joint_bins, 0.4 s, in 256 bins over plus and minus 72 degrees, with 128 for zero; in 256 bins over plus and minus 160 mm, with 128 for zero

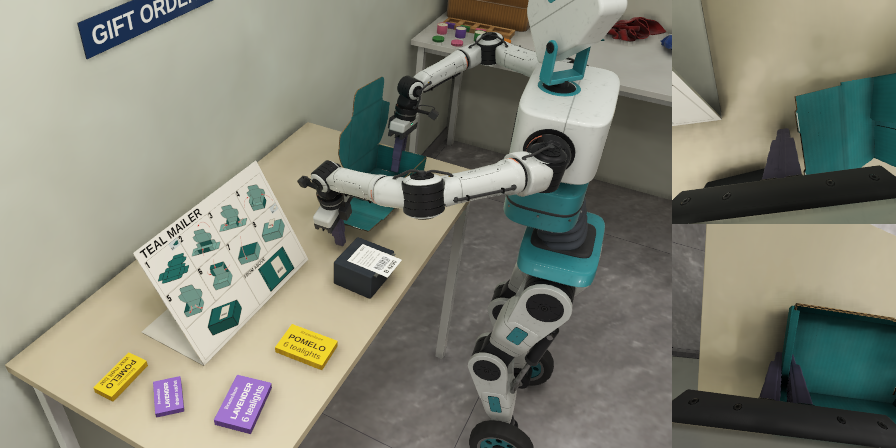R joints 89 33 -101 91 -88 68 -120, 503 -109 23, 4 18 -98, 5 98 18, 9. L joints 96 51 -113 79 -66 68 -164, 518 299 23, -3 -27 -96, -6 -96 27, 0. Torso joints 383. Base. Camera -18 1540 1135, 32 -72 -62, -91 -41 0

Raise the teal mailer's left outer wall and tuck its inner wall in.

128 128 128 129 128 128 128 11 124 131 137 127 143 130 120 7 128 128 128 128
